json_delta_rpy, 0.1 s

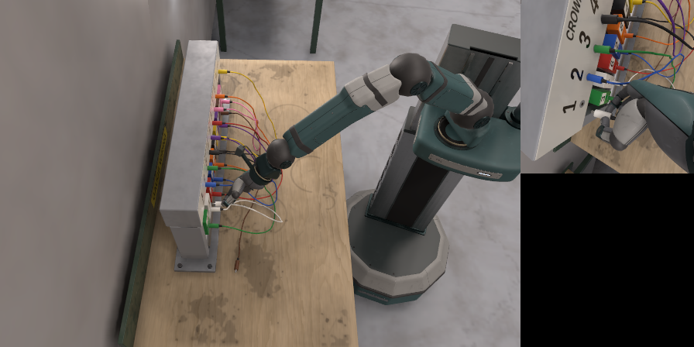R 541 -570 258, 85 -38 -36, -48 -29 -83, 2, tips 18 34 106, 18 57 108, 7 45 62. Base. Camera 1050 -263 1340, -51 -19 -84, -36 93 0

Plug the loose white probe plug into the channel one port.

{"arm": {"position": {"x": -0.3, "y": -4.1, "z": -0.5}, "rotation": {"roll": 2.3, "pitch": 0.4, "yaw": -1.8}, "grip": 0.00}}
